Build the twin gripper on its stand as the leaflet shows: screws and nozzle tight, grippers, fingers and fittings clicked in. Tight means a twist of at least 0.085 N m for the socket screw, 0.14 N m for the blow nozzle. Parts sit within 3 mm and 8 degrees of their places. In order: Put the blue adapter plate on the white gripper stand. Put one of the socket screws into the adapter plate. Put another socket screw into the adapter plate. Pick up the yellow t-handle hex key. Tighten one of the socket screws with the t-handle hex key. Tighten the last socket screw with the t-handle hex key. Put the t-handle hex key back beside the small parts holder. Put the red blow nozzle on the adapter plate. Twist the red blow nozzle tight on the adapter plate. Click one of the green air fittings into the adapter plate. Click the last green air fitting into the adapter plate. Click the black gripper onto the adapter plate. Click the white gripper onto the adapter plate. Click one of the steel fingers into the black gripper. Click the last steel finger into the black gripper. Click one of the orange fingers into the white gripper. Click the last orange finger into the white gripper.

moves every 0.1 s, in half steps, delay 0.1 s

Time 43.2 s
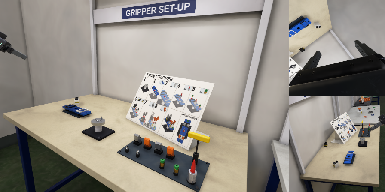C515 R347506454518545587416461538110e277435361

hold
B500498499
B501492497
R502500499 B502484494
B502476491
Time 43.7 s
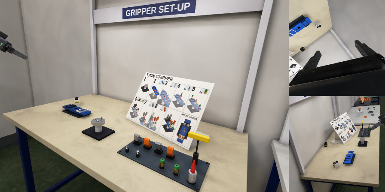C515 R349506454519545587416461539110e279435361

B503468488
B503461486
B504454483
B505448481
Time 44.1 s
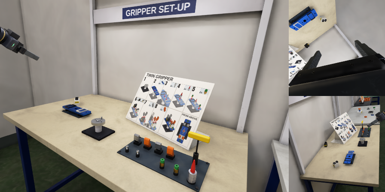C515 R371506448523545586418461542110e297435358

B505444479
B505438477
B505434476
B505430474
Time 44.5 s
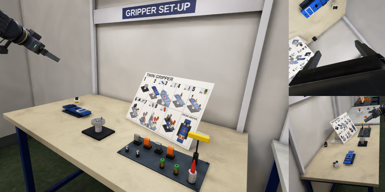C515 R403506438529545584421461548110e323435353

B505430474
B506430474
B506430474
B506429474
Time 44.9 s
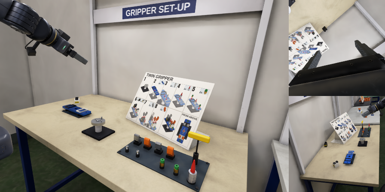C515 R439506423535545582425461554110e353435345

B505430474
B505435476
B505440477
B505443479
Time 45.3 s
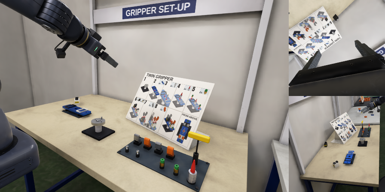C515 R472506406541545579429461559110e380435335

B504447481
B504454483
B503461485
B503469488
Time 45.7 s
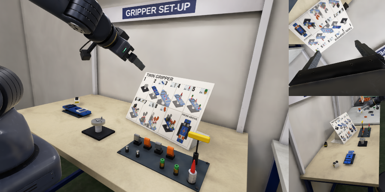C515 R493506394545545577432461562110e395435329

B502475491
B502483494
B501491497
hold
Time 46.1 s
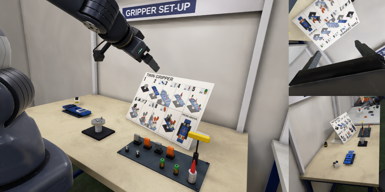C515 R503506388547545576434461564110e405435324

hold
hold
hold
hold
R500504500
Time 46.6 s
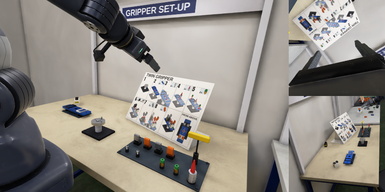C515 R503506388547545576434461564110e406435323

R500512500e500512500
R502524499e498526501
R502536499e498538501
R500546500e502542501
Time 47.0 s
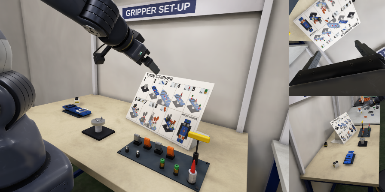C515 R503508388547545576434461564110e406437324

R500552500e507540502
R500550500e507540502
R502542499e502540501
R502540499e500540500
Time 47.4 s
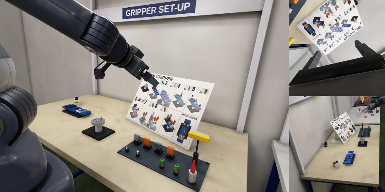C515 R503519388547545576434461564110e407446324

R502540499e500542500
R500538500e498542499
R500540500e498542499
R500542500e500542500
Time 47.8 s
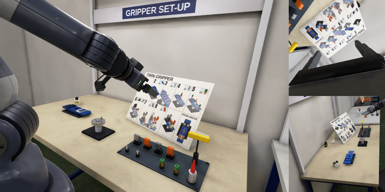C515 R503528388547545576434461564110e407455324

R500542500e500542500
R500540500e498542501
R502540499e500542500
R502540499e500542500
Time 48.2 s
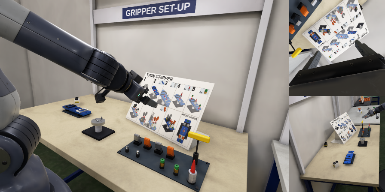C515 R503538388547545576434461564110e407466324

R500540500e498542501
R500538500e498540501
R500536500e498542499
R502528499e491542498
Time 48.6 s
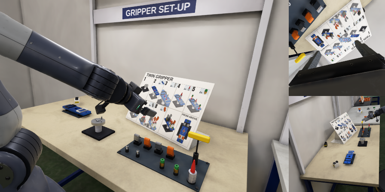C515 R503547388547545576434461564110e407475324

R500514500
hold
hold
hold
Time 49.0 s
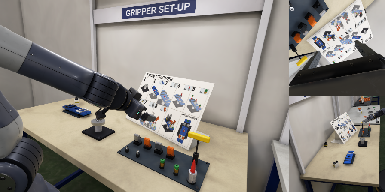C515 R503549388547545576434461564110e406478323

hold
R501500502500498500470
R497498518498492501500
R492494538496482499500
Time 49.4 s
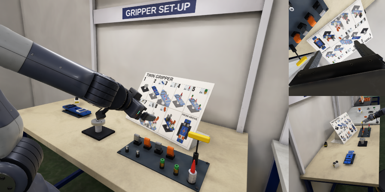C515 R503549389546546576433461563101e406478324

R482490572493466498500
R470492603489452497500
R456496619485442498500
R442498623482438497500
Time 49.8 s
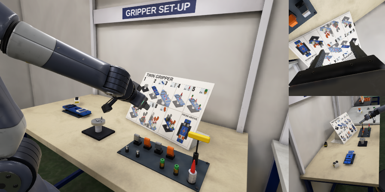C515 R498548406524551583417467545080e415477324

R431506620480436495500
R422512617477436494500
R416518606477438494500
R410524599477440492500
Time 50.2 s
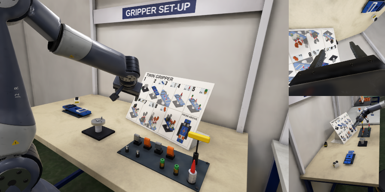C515 R480550435485565574403475502080e433477337

R404530593474442489500
R401532587473444487500
R400534577475448485500
R394540573474448483500
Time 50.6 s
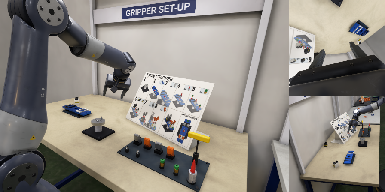C515 R462556452467579552406480471080e439480351

R394540564475452480500
R391542561476454476500
R390540553478458473500
R389542547479460473500
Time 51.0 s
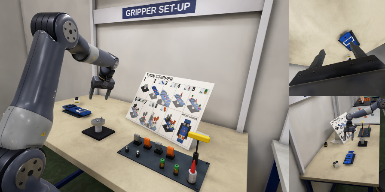C515 R438565466468592524419487442080e437487371

R387540541483462470500
R385538536485464469500
R389532528489470470500
R404528522492476471500
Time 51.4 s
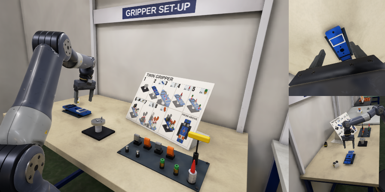C515 R411575476489599503438495422080e421500391

R429520513496482478500
R458510506499490488500
R484502501
hold
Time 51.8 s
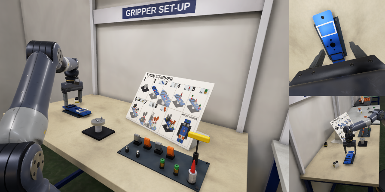C515 R400578478500600500445500417080e414505395

R501498498
hold
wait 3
R501498496
R501496496
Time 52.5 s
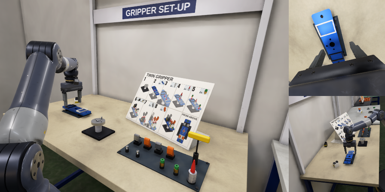C515 R400578478500600500444500417080e413505395

hold
R501498498
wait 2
R511510509
R520522519500502500500
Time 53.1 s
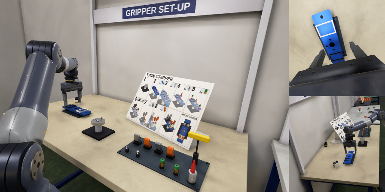C515 R400578478500600500444500417080e414505395

R517534516
R509538508
R504536501
R504526499
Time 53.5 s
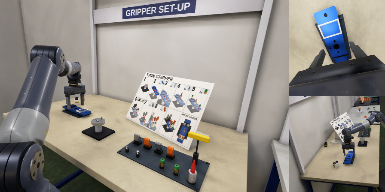C515 R403585481500600500444500417080e414509399

R501512498
hold
R499498498
R499498498500500500460
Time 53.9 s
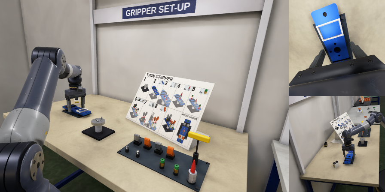C515 R403589481500600500444500417080e415510399

R501498498500500500460
R501498498500500500460
R501498498500500500460
R499498498500500500460
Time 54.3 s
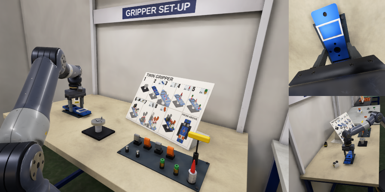C515 R403589481500600500444500417058e415510399

R499498498500500500490
R499498498500500500490
R501498498500500500490
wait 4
R505480490
R512464478
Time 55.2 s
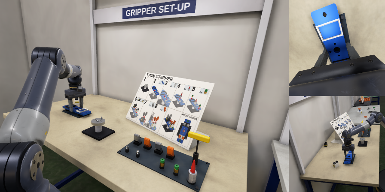C515 R403589481500600500444500417058e415509399

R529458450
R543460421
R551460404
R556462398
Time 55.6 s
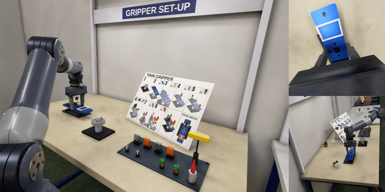C515 R409582471500600500444500417058e418499390

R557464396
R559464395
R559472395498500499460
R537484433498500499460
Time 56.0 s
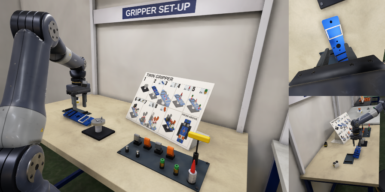C515 R421574450500600501444500417048e423485369

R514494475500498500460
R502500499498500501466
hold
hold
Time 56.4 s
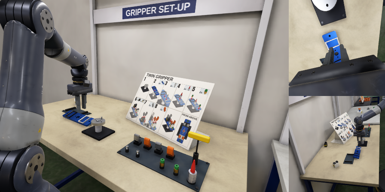C515 R426572441500600500444500417016e425482362

hold
R493496506505500496540
R484498515514500492540
R467514529523498485540
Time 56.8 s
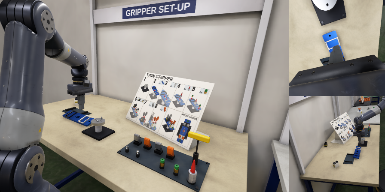C515 R425572442501600501444501417000e425482362

R455532540530498481540
R455538538526498482540
R463530530521500486540
R480516516512500492533
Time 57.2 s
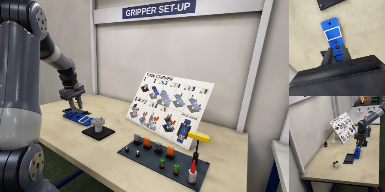C515 R417577449513597519446523419033e420483363

hold
R502498499
hold
hold
